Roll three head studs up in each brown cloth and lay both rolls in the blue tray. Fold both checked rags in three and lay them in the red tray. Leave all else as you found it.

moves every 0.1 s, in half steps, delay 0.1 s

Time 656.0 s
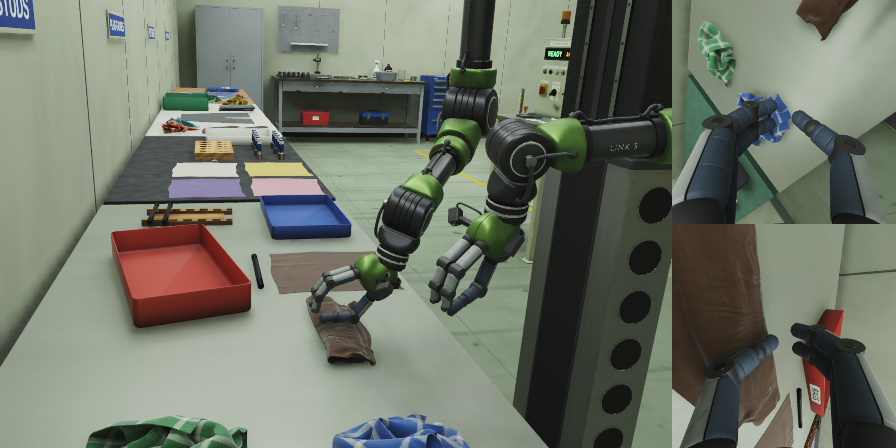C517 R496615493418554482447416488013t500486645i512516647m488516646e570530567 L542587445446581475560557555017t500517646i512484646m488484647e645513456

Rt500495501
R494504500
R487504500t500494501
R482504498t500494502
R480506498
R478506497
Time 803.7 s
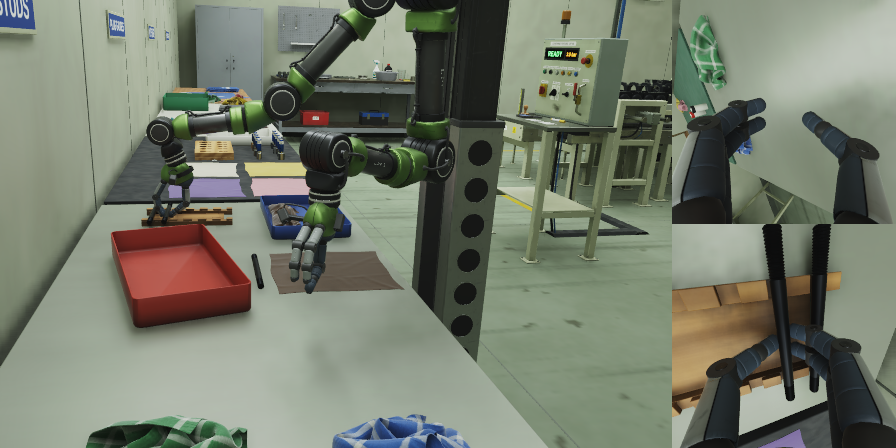C517 R379619659473596496405472483007t500488645i512512646m488512647e461538669 L488600493481577439523564573040t500529645i512472646m488472646e551559578

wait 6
R502496501
R502494501
hold
hold
Rt500519491m500483492
hold
hold
R504490501
R504480501499500504500
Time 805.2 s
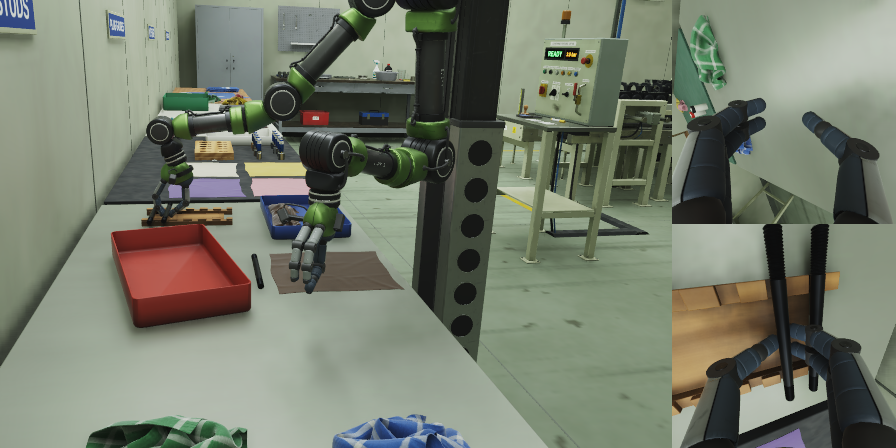C517 R379619659473596496405472483007t500488645i512512646m488512646e461538669 L488600493481577439523564573040t500529645i512472646m488472646e551559578

R504468501498498506500
R504460501497498509500
R506458500496498511500
R511460499498500514500i500483492
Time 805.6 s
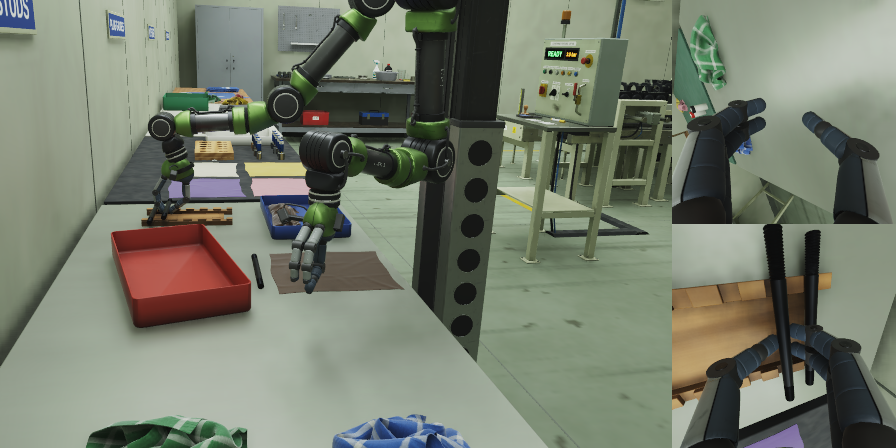C517 R379614659470595495406469483007t500488645i512512646m488512646e465541670 L488600493481577439523564573040t500529645i512472646m488472646e551559578

R535462497497500516500
R561464495496500520500
R592470490495500522500
R610476486495500522500
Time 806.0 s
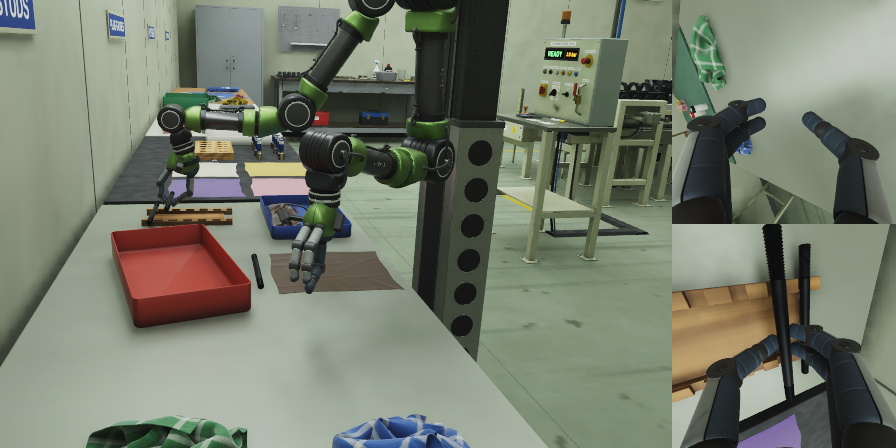C517 R384609658462592493409461483007t500488645i512512646m488512646e478550672 L488600493481577439523564573040t500529645i512472646m488472646e551559578

R619484478497500516500
R619488470499498510500
R618494461
R619496451499498504500
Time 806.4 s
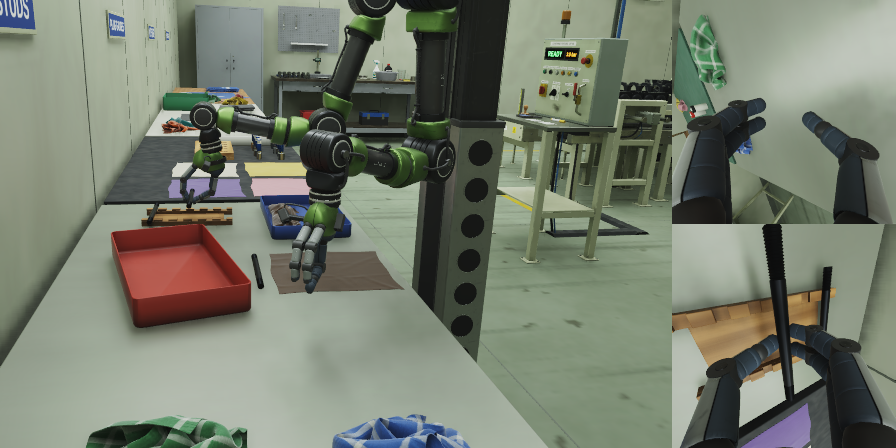C517 R400606655454589491413453484007t500488645i512512646m488512646e494556673 L488600493481577439523564573040t500529645i512472646m488472646e551559578

R624498442
R627496435
R629496429499498502500
R628496424
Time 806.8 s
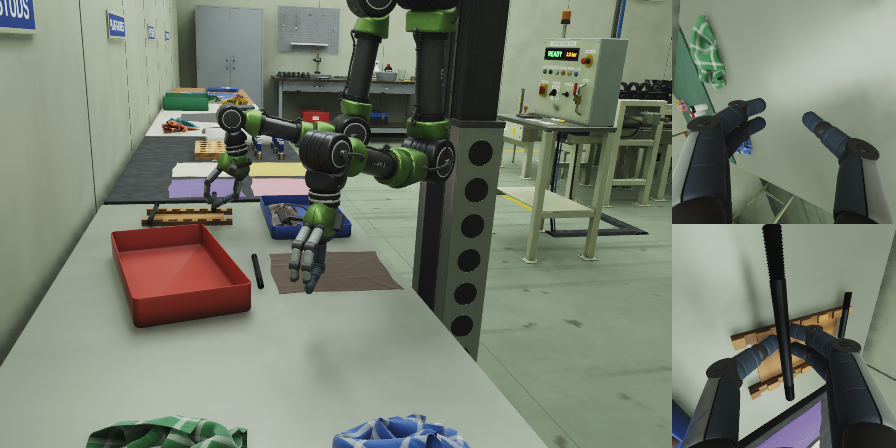C517 R418606647453588491414452483007t500488645i512512646m488512646e511559675 L488600493481577439523564573040t500529645i512472646m488472646e551559578

R625498421499498502500
R621498422499498502500
R616498418
R612500415498498499500m500482491
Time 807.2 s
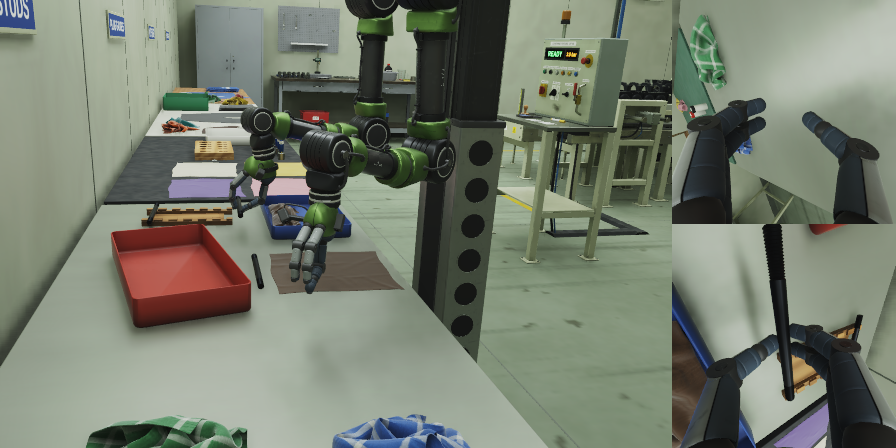C517 R437606635452587491415451483007t500488645i512512646m488512646e523560679 L488600493481577439523564573040t500529645i512472646m488472646e551559578

R610500410499498496500
R607500405
R605500398500498494500
R605502393
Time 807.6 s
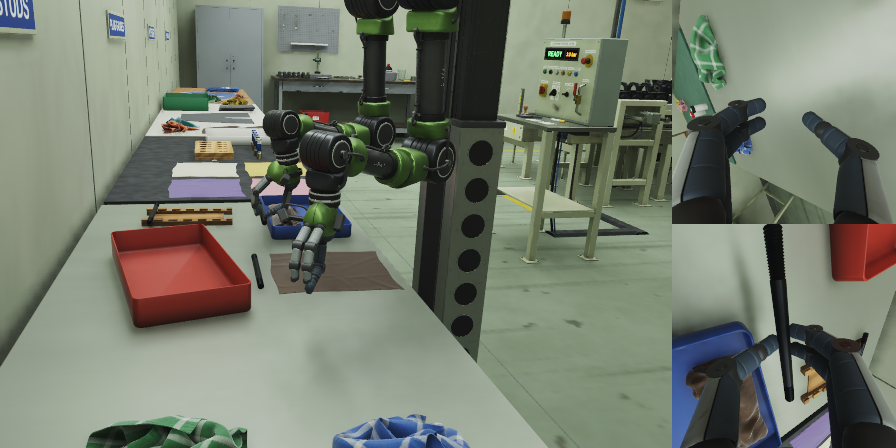C517 R456606619452587491414452482007t500487645i512512646m488512646e526559684 L488600493481577439523564573040t500529645i512472646m488472646e551559578

R603502393500498494500
R602502395
R599504398500498494500
R597504404
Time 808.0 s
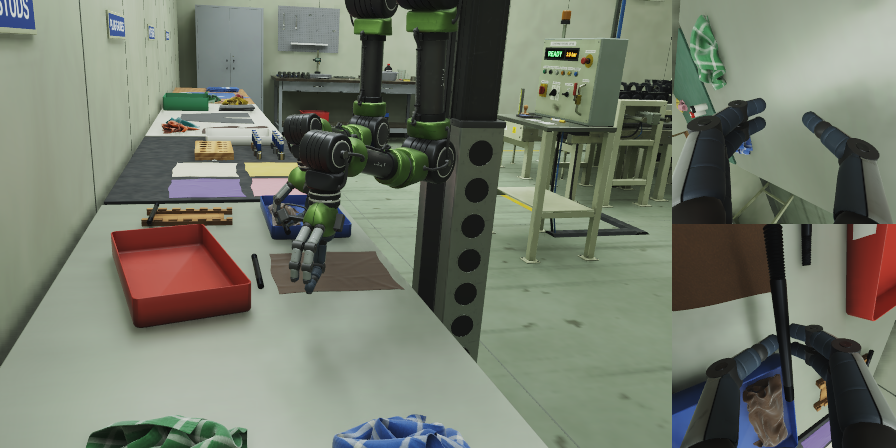C517 R470607605454588491414453481007t500487645i512512646m488512646e522560681 L488600493481577439523564573040t500529645i512472646m488472646e551559578

R594504413500498494500
R591504423498498493500
R587504434499500491500
R586506442502500488500
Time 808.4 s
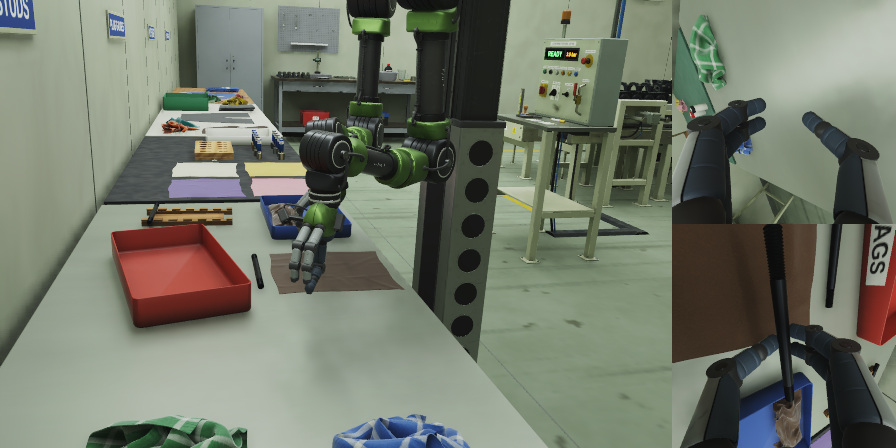C517 R486608589457590491412456480007t500487645i512512646m488512646e519559672 L488600493481577439523564573040t500529645i512472646m488472646e551559578

R585508448502500486500
R581510451502500486500
R578510456502500486500
R576512460502500486500
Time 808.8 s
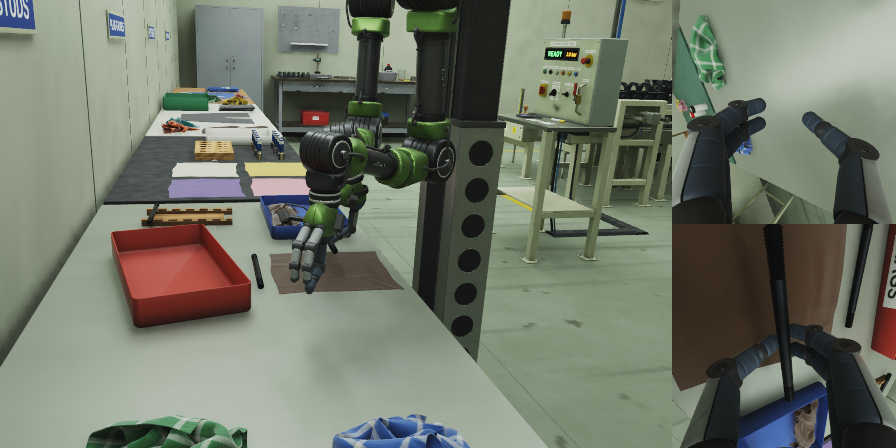C517 R498609581462592492410461480007t500487645i512512646m488512646e518559667 L488600493481577439523564573040t500529645i512472646m488472646e551559578

R575514466502500486500
R573516471501500485500t500518492i500483492
R562514478500500487500
R549510487501500490500
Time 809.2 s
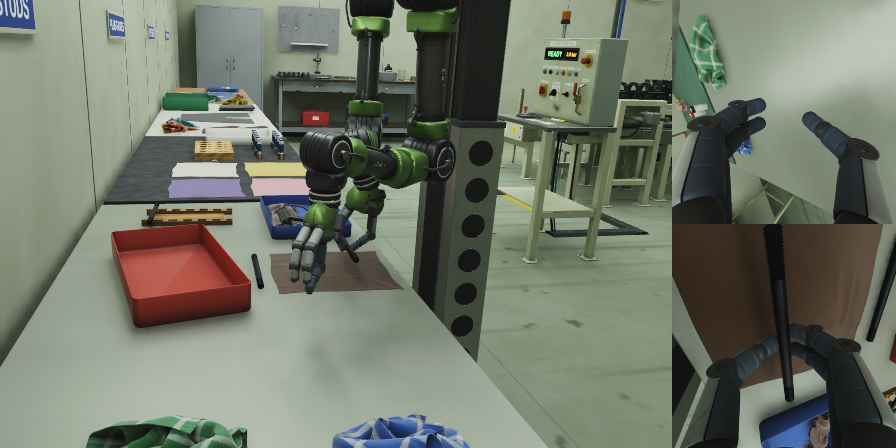C517 R511612575470595494407469480007t500487645i512512646m488512646e519558660 L488600492481577439523564573040t500529645i512472646m488472646e551559578

R530506493
hold
hold
R504498501
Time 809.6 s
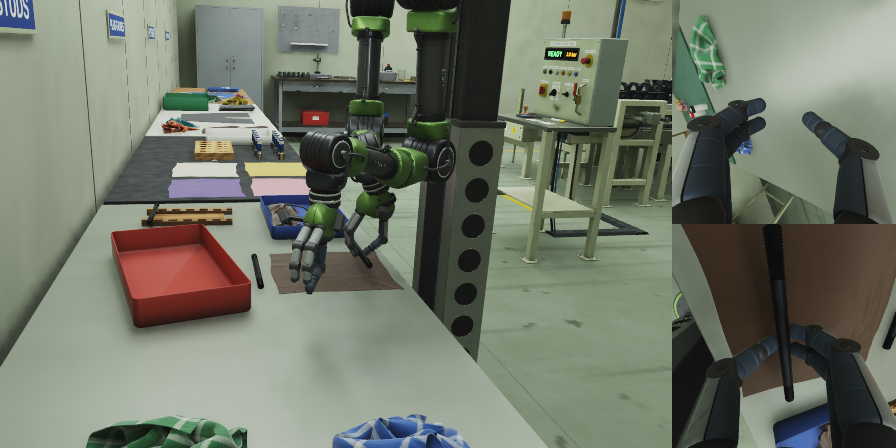C517 R516613573473596494406472479007t500487645i512512646m488512646e519558659 L488600492481577439523564573040t500529645i512472646m488472646e551559578

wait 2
R501498503
hold
R501500504
hold
R501500504
hold
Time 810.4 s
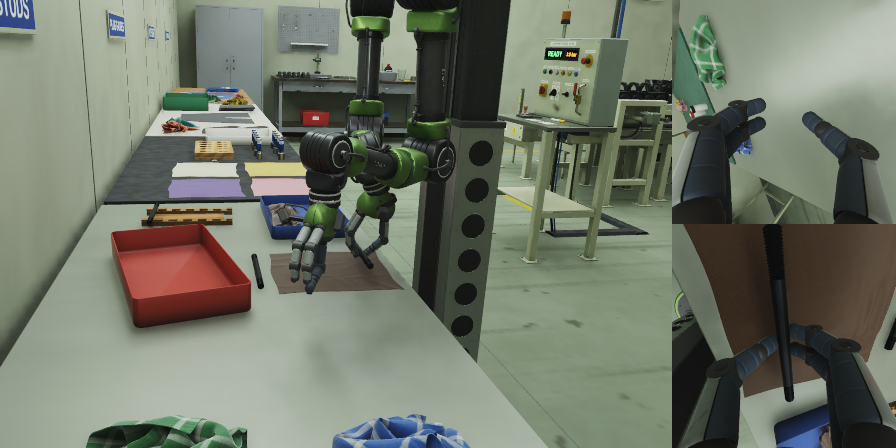C517 R516614573473596494406473479007t500487645i512512646m488512646e519558659 L488600492481577439523564573040t500529645i512472646m488472646e551559578

hold
R501502503499500496500
R503506503501500492500
R503510503502502486500
R505514504504502482500
R505516504505502478500
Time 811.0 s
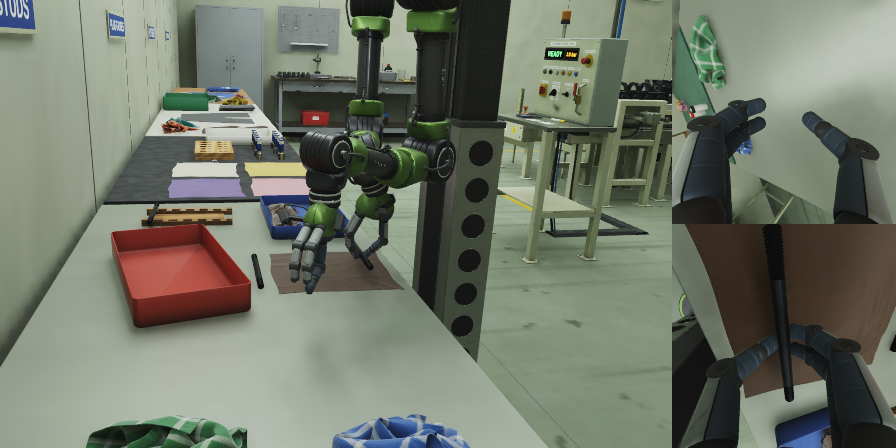C517 R516615574476597495405476479007t500487645i512512646m488512646e519558659 L488600493481577439523564573040t500529645i512472646m488472646e551559578

R503516503506502477500
R501514503502502480500
R501514503504502482500
R501514503502502486500
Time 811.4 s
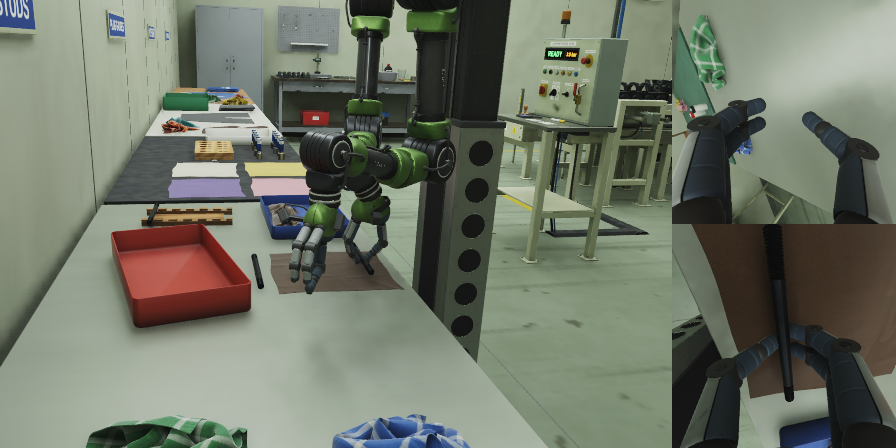C517 R517618574489599498403489480007t500487645i512512646m488512646e517557657 L488600492481577439523564573040t500529645i512472646m488472646e551559578

R501514503502500488500
R499510502501500492500
R499508502500500494500
hold
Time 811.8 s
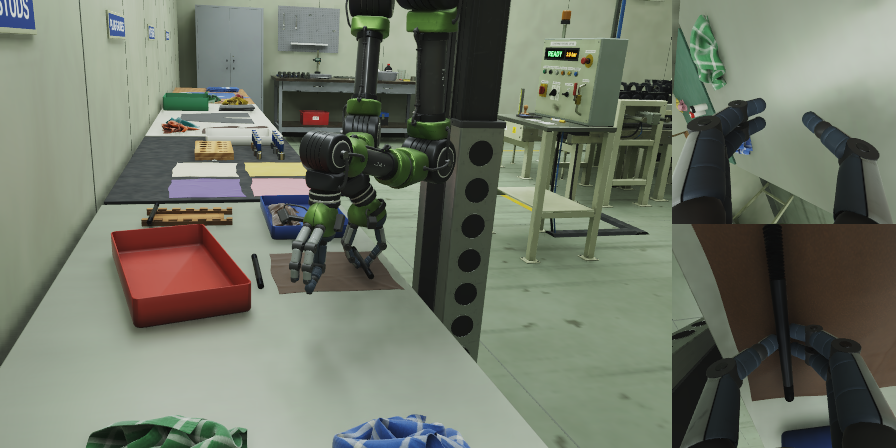C517 R517620574495600499402495480007t500487645i512512646m488512646e517557656 L488600492481577439523564573040t500529645i512472646m488472646e551559578

hold
hold
hold
R501498503t500509496i500491496m500491496
Rt500499500i500499500m500499500
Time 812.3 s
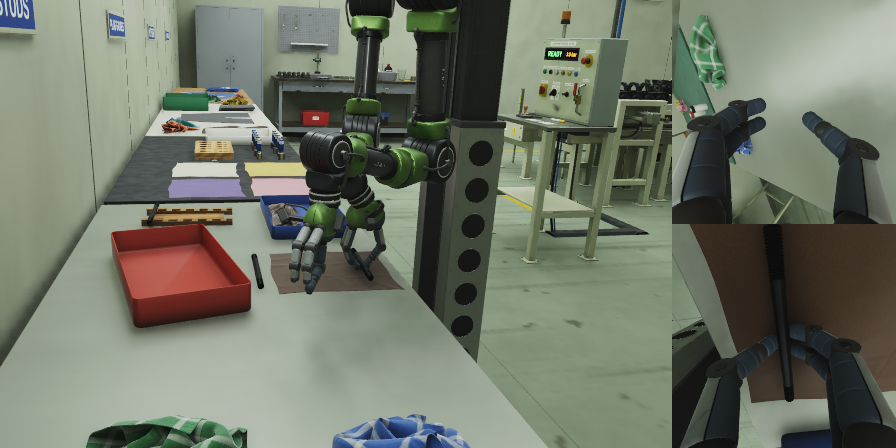C517 R517621574497600499402496480007t500487645i512512646m488512646e516557656 L488600492481577439523564573040t500529645i512472646m488472646e551559578

Rt500499500i500501500m500501500
Rt500498500i500503500m500503500
hold
hold
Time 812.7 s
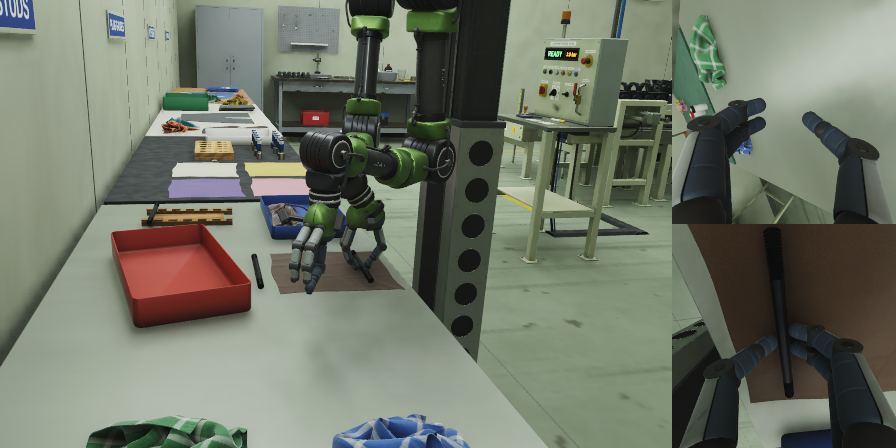C517 R517621574497600499402496480013t500484645i512515646m488515646e516557656 L488600492481577439523564573040t500529645i512472646m488472646e551559578

Rt500499500i500501500m500501500
Ri500501500m500501500
hold
hold
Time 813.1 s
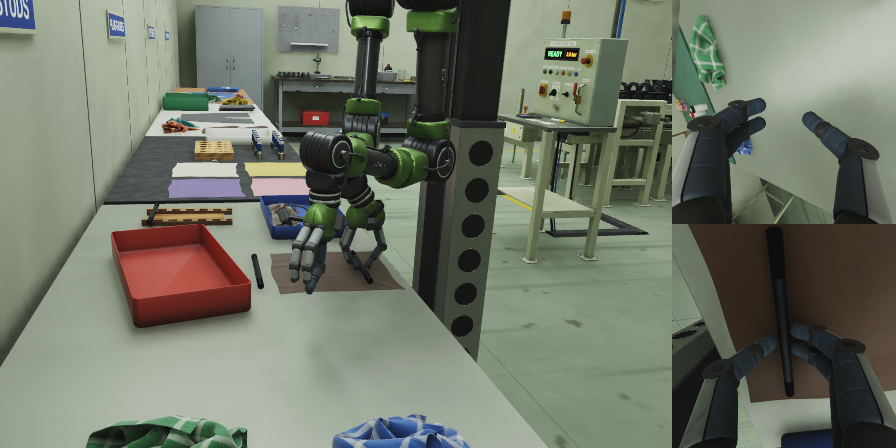C517 R517621574496600499402496480015t500483645i512516646m488516646e516557656 L488600492481577439523564573040t500529645i512472646m488472646e551559578

Rm500501500
R501500503t500499500i500501500
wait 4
R501494503499500502500
R503486503500500506500
R503476503499500510500
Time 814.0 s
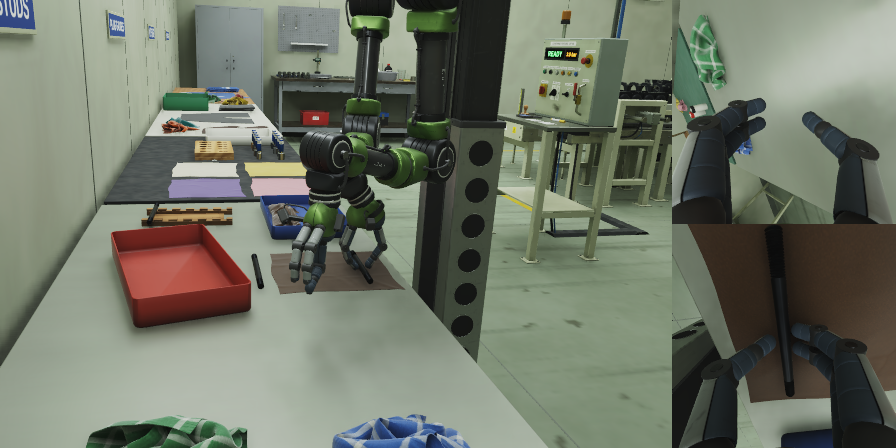C517 R517620574496600499402496481017t500482645i512517646m488517646e516557656 L488600492481577439523564573040t500529645i512472646m488472646e551559578

R503470503498500514500
R501468503496500518500
R496470505497500522500
R481472513496500526500
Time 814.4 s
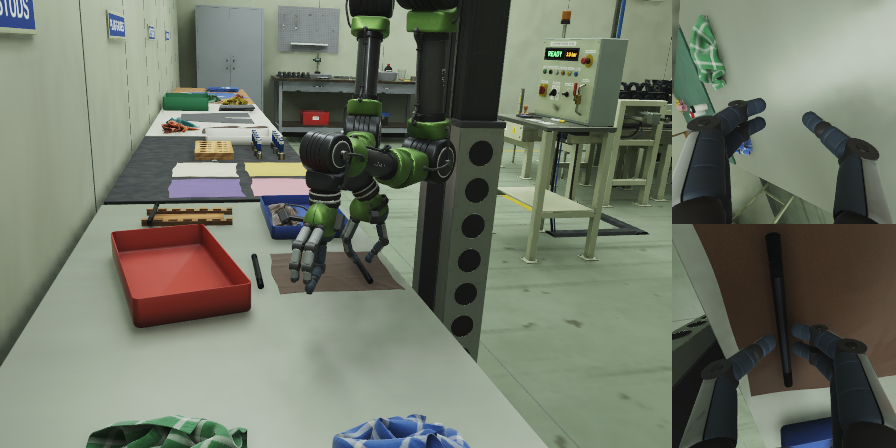C517 R517616574489599498403488481017t500482645i512517646m488517646e517557657 L488600492481577439523564573040t500529645i512472646m488472646e551559578

R466474520495500528500
R467480518
R479488514498500512500
hold
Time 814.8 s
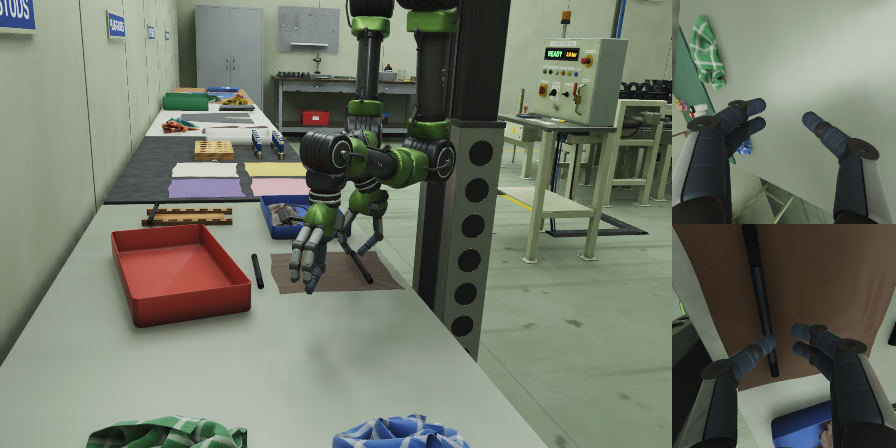C517 R512613576476597496405476481017t500482645i512517646m488517646e518558661 L488600493481577439523564573040t500529645i512472646m488472646e551559578

hold
hold
hold
R472492516496500511500t500498500i500502500m500502500
R443486532493500521500
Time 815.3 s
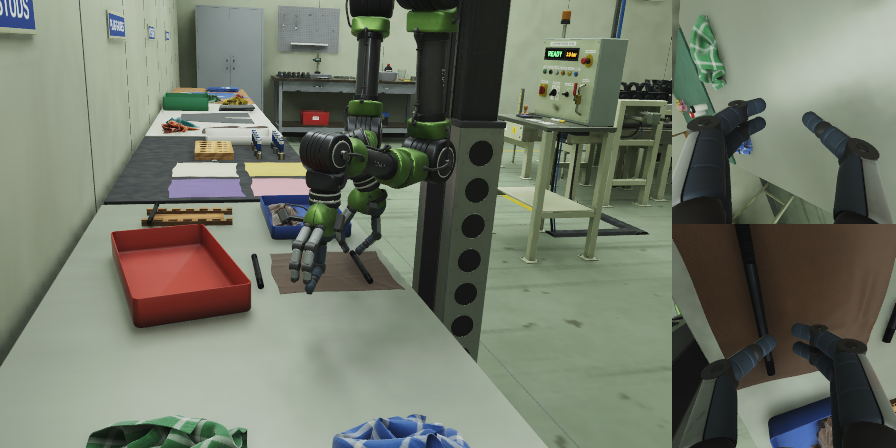C517 R511612576475597496405474481017t500482645i512517646m488517646e518558661 L488600492481577439523564573040t500529645i512472646m488472646e551559578

R417484546493500527500t500498500m500502500
R406484555492500529500
R404486561496500526500
R405488564496500520500
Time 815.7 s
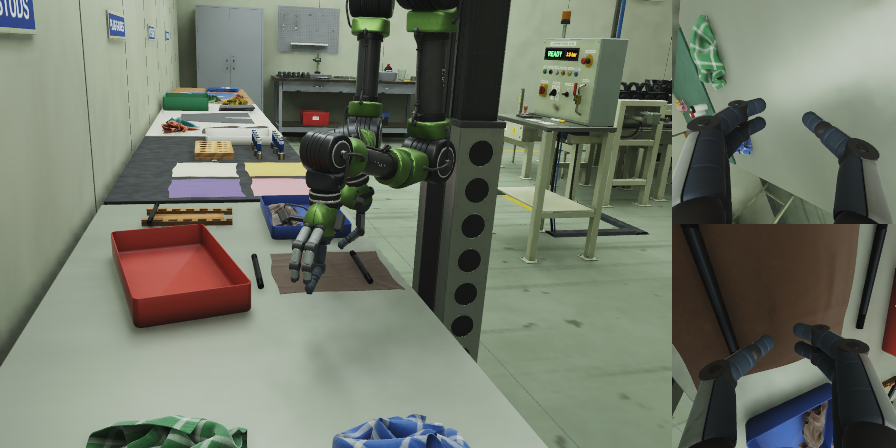C517 R497610584461592491410460482021t500480645i512519646m488519646e519559670 L488600493481577439523564573040t500529645i512472646m488472646e551559578

R407492570498500514500
R407494579499500510500
R405494589499500508500
R403494596500500506500
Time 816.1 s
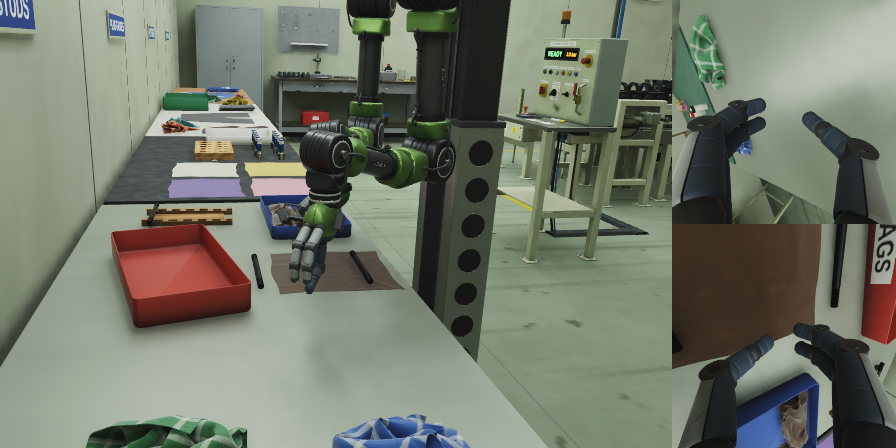C517 R483609593456589490413455483022t500480645i512519646m488519646e520560676 L488600493481577439523564573040t500529645i512472646m488472646e551559578

R401494602500500506500
R400494606500500506500
R398496605500500506500
R396496605500502506500
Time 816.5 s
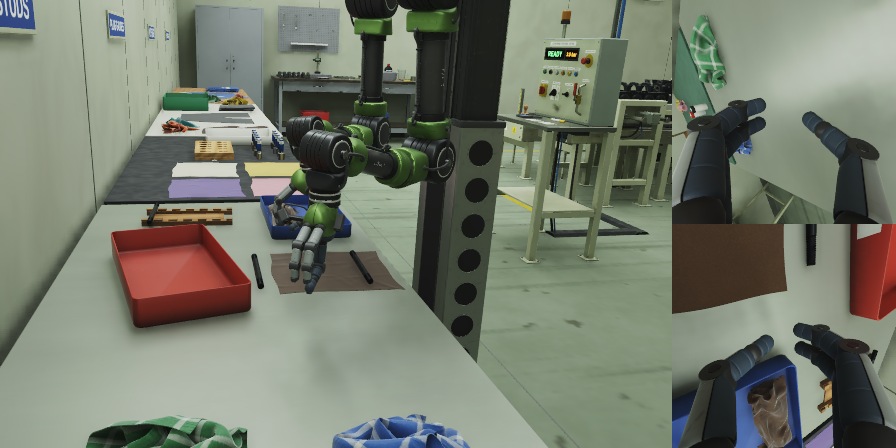C517 R465608611453588490414452483022t500480645i512519646m488519646e525559684 L488600493481577439523564573040t500529645i512472646m488472646e551559578

R395496602500502506500
R393496600499502508500
R391496593
R387498587
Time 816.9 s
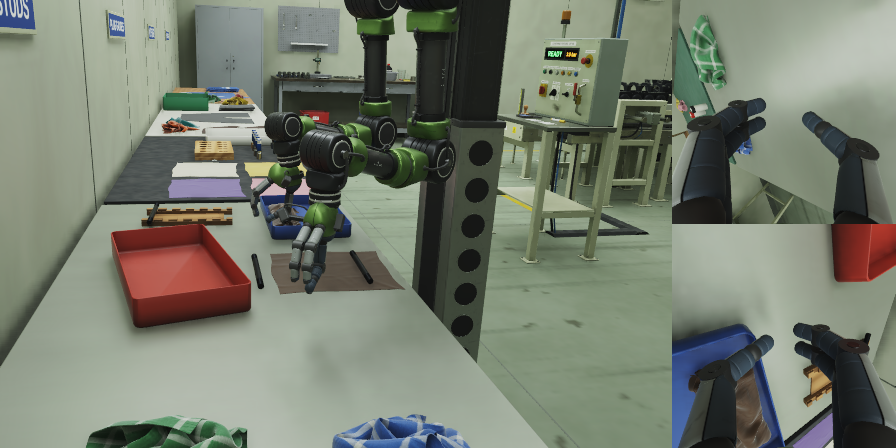C517 R451607624451587489415450483022t500480645i512519646m488519646e528559684 L488600493481577439523564573040t500529645i512472646m488472646e551559578

R383498581
R377498579
R371496578502502501500
R367496576503502499500
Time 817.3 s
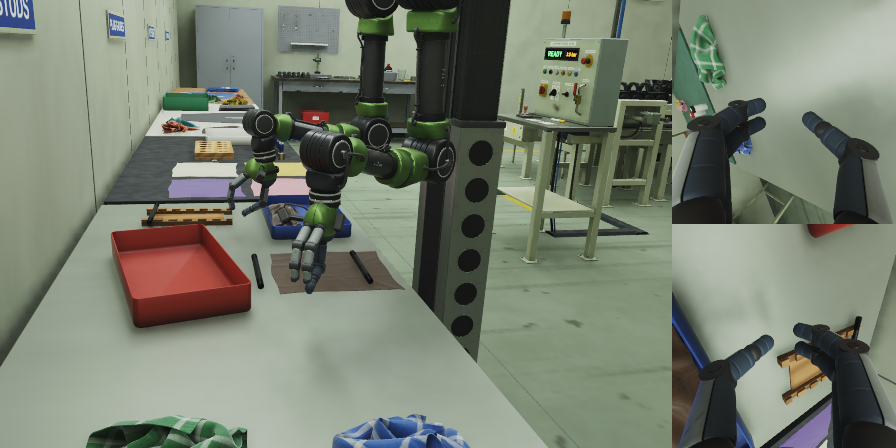C517 R433607637450586489416449484022t500480645i512519646m488519646e524560679 L488600493481577439523564573040t500529645i512472646m488472646e551559578

R364496573
R365496569501502498500
R370496562501502498500
R376496556
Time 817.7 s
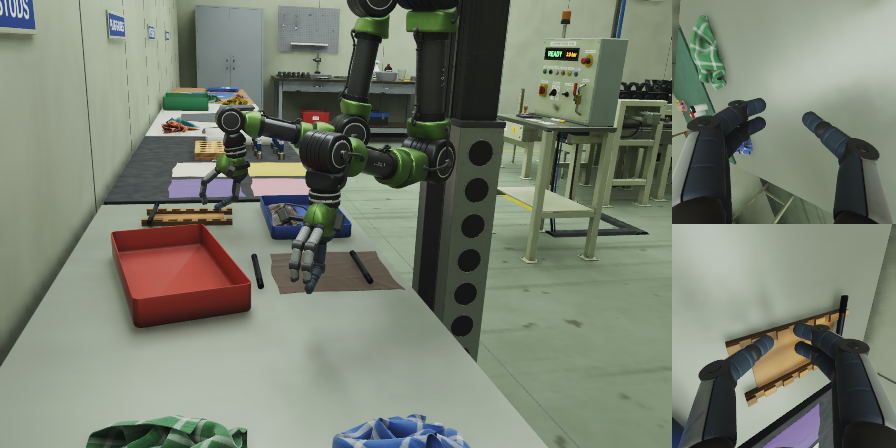C517 R409607649451587490415450484022t500480645i512519646m488519646e504558673 L488600493481577439523564573040t500529645i512472646m488472646e551559578

R384496544501502498500
R394496534501502496500
R401498524502502494500
R410500519503500492500
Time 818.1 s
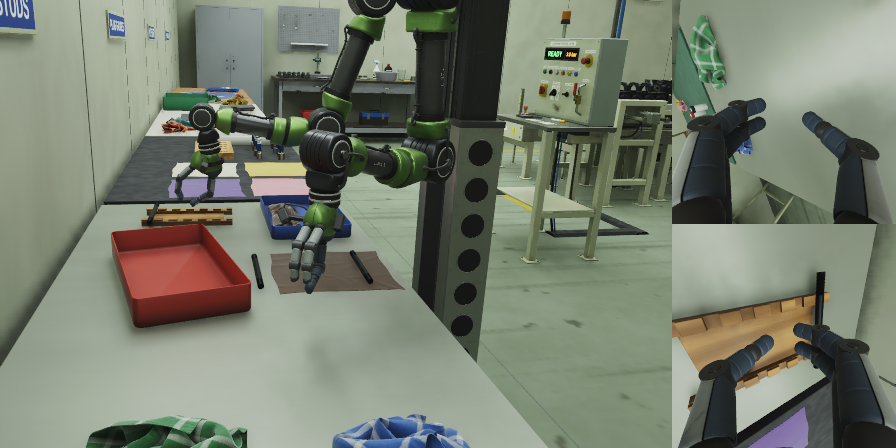C517 R393607655453588490414452485022t500480645i512519646m488519646e492555672 L488600493481577439523564573040t500529645i512472646m488472646e551559578

R416504512503500491500
R421506510504500489500
R426510507502500488500
R433510505502500488500
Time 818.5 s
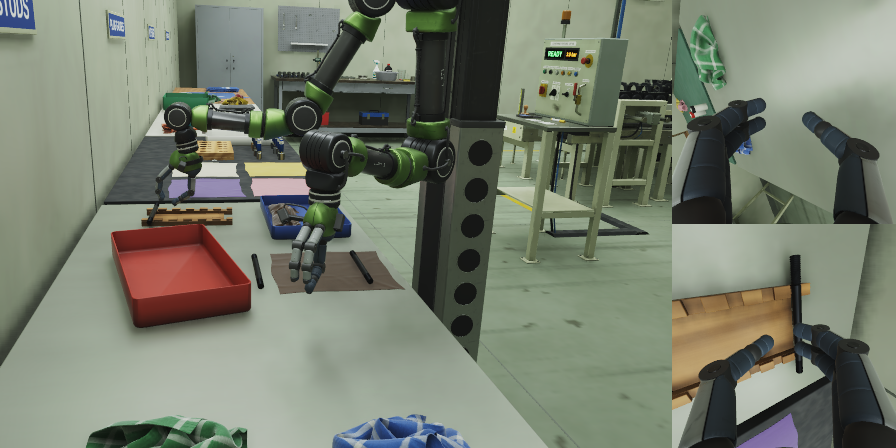C517 R380608657458590492411457484022t500480645i512519646m488519646e475548671 L488600493481577439523564573040t500529645i512472646m488472646e551559578

R446510503501500490500
R461506502
R479504501501500496500
hold
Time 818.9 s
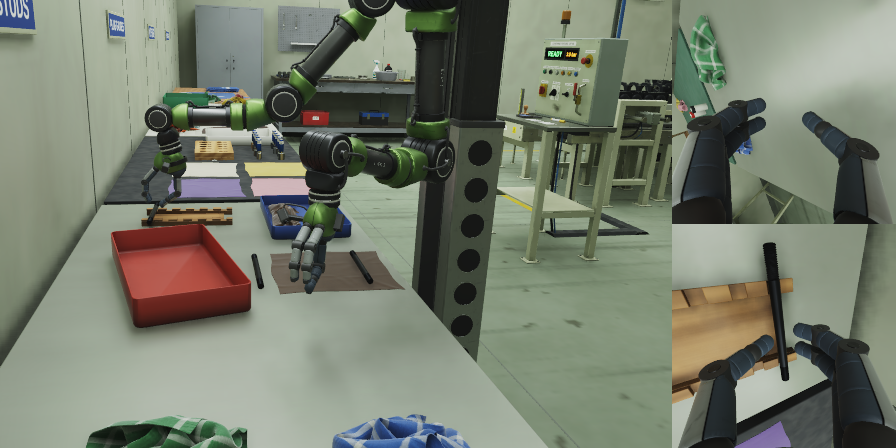C517 R371610657462592492409462484022t500480645i512519646m488519646e462539670 L488600493481577439523564573040t500529645i512472646m488472646e551559578

hold
hold
hold
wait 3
R503496499
